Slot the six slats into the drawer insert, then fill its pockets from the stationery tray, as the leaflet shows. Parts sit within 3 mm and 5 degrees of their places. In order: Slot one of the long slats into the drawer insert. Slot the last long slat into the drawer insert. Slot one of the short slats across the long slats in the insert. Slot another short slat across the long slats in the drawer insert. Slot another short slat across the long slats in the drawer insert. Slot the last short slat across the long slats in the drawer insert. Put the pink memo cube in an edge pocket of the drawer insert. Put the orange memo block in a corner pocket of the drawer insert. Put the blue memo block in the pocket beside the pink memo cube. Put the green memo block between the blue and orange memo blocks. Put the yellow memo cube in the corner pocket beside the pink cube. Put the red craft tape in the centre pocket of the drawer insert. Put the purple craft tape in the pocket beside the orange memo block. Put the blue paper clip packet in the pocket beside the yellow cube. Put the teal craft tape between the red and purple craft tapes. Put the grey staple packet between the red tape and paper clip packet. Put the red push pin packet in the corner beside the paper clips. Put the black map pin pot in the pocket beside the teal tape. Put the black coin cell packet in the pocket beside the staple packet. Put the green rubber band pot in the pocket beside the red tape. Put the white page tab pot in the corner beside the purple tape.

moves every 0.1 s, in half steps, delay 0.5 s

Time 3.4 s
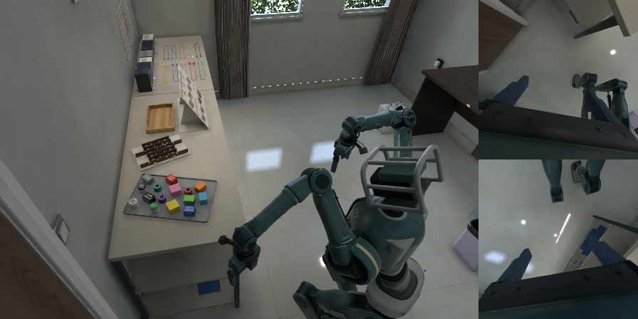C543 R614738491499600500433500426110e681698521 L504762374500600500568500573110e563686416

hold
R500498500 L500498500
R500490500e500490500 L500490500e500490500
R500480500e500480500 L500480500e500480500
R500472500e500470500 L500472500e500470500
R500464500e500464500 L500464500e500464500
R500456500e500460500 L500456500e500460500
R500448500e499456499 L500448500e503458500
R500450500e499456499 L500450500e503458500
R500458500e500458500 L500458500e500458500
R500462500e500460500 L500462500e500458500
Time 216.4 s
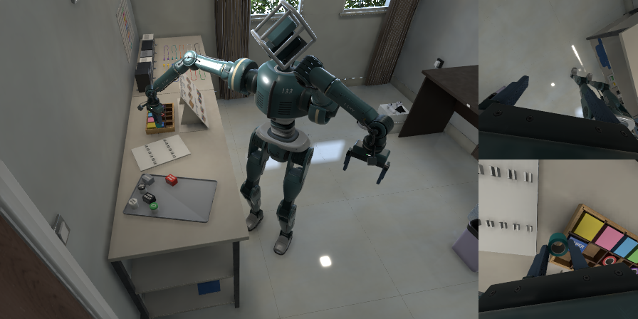C543 R374775623500600501423499564038e436680632 L610699435500600501417500556110e559623487

B462466501
B462467500
B463468500
B466470500
B471474501
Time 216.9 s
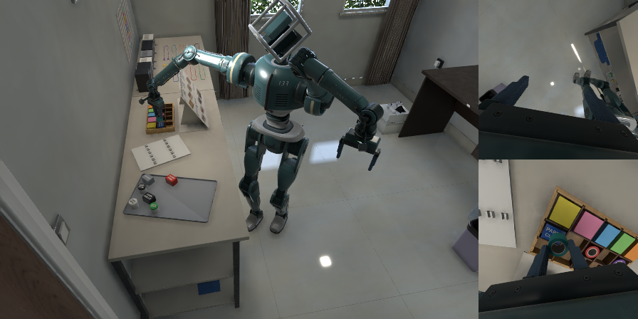C543 R372775641500600501423499564038e434680650 L608699454500600501417500556110e557623506

B478480500
B484486500
B491492500
hold
hold
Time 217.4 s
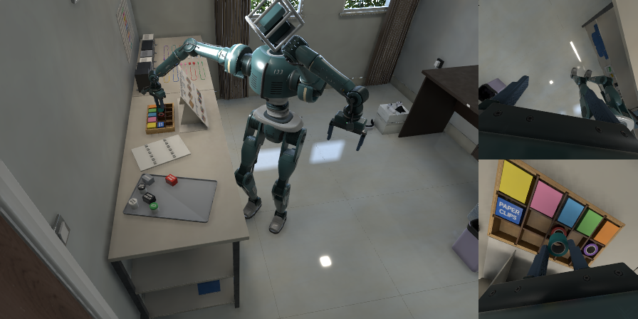C543 R368775668500600500423500564038e431680677 L604699481500600500417500556110e554623533

hold
hold
hold
hold
hold
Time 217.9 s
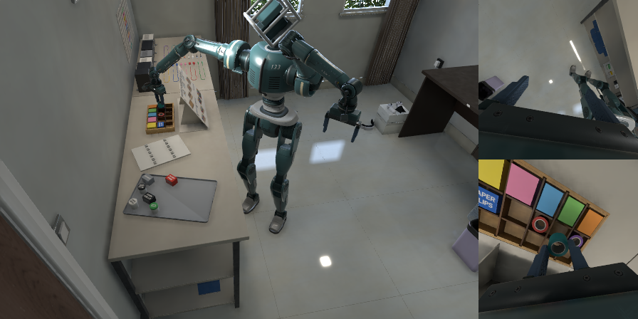C543 R367775678500600500423500564038e429680687 L603699492500600500417500556110e552623543

hold
hold
hold
hold
hold
R496518501
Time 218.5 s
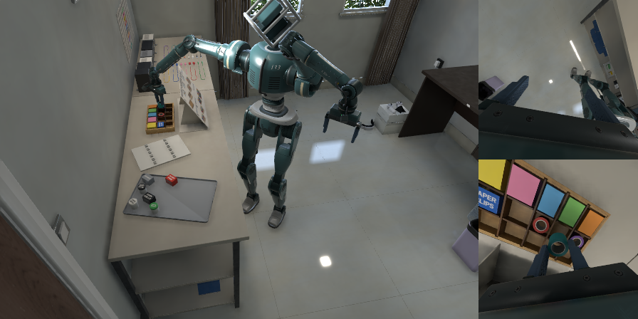C543 R367775678500600500423500564038e429680687 L603699491500600500417500556110e552623543

R493538502498500500500
R493554502
R496554501
R500544500
R500530500
R500516500
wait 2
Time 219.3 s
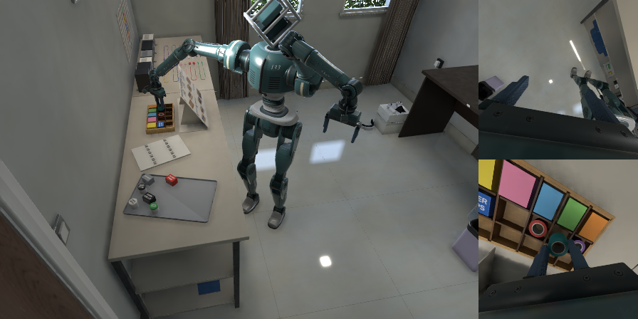C543 R365782678500600499423501564038e427685684 L603699491500600500417500556110e552623543

hold
hold
hold
hold
R500502502
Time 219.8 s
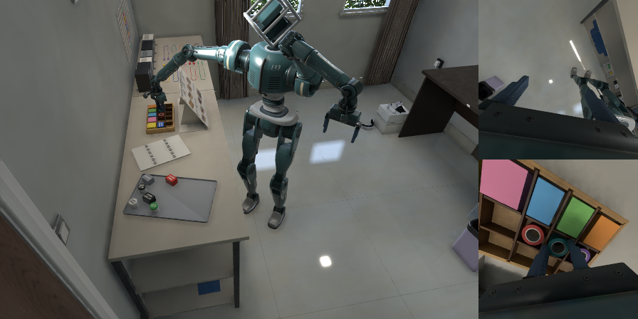C543 R365790678500600500423500564038e426691681 L603699491500600500417500556110e552623543

hold
R500502500
R500500498500500500510
R500500498500500500504
R500502500
hold
R500500500
R500498500
R500494500
